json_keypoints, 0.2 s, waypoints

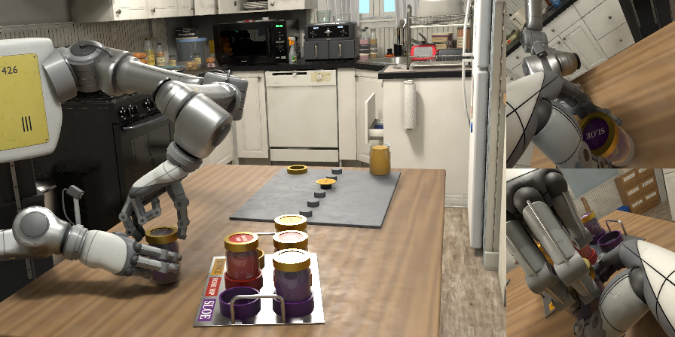R 615 168 43, -12 88 -47, 99 14 0, 52, tips 13 16 134, 26 84 135, 7 86 135, -11 47 60. L 614 168 95, 0 1 -100, 64 77 1, 65, tips 12 -9 134, 26 -90 136, 7 -90 135, -11 -45 62. Base. Camera 1614 -246 484, -82 51 -25, 54 84 -6
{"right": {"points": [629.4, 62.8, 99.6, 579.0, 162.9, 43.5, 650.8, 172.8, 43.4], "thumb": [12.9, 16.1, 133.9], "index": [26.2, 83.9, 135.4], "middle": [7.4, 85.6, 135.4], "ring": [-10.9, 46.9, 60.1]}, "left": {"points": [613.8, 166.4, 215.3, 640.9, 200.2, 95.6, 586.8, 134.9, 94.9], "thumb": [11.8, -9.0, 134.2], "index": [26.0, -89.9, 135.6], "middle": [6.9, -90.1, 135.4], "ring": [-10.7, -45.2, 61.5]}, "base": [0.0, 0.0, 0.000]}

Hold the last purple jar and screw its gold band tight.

{"right": {"points": [628.6, 62.6, 100.5, 585.9, 163.9, 44.2, 643.7, 171.6, 44.5], "thumb": [16.0, 59.3, 120.9], "index": [24.1, 63.9, 131.4], "middle": [5.6, 61.0, 128.0], "ring": [-10.9, 47.0, 60.2]}, "left": {"points": [613.1, 169.7, 215.2, 624.8, 213.5, 95.1, 601.8, 125.1, 95.3], "thumb": [11.8, -7.0, 134.2], "index": [26.0, -93.8, 135.5], "middle": [6.9, -94.4, 135.4], "ring": [-10.7, -44.6, 66.9]}}
